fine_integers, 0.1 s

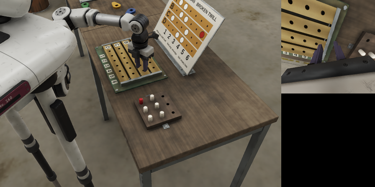R 604 -164 948, 0 0 -100, -15 -99 0, 33. Base. Camera -183 -671 1722, 58 39 -71, 51 -86 -5
60395,-16447,94819,-31317,2333,-13,3300,0,0,0

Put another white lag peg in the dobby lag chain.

56995,-20116,94835,-31349,2360,19,3300,-15,-19,0
